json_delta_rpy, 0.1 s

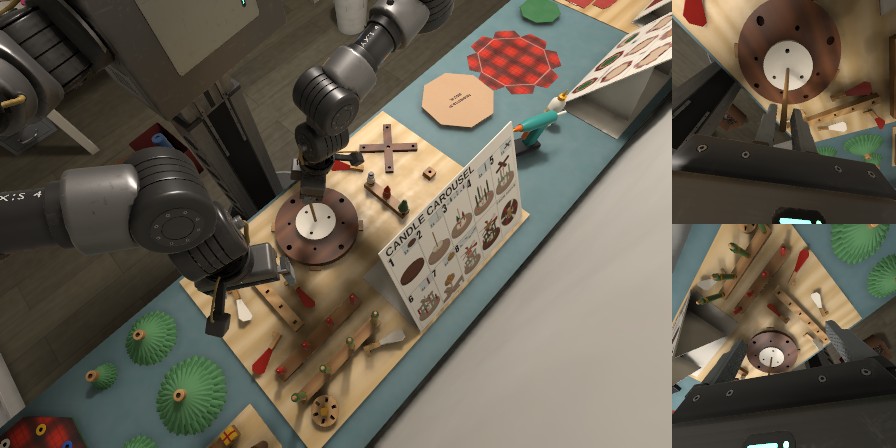R 481 -301 310, 0 0 -100, -64 -77 0, 110. L 378 -74 196, -21 -16 -96, 62 -79 0, 20. Base. Camera 712 -303 877, -31 28 -91, 77 63 -7

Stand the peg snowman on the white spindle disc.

{"left": {"position": {"x": 3.8, "y": 6.4, "z": 11.5}, "rotation": {"roll": -0.3, "pitch": 0.0, "yaw": 0.8}, "grip": 0.19}}
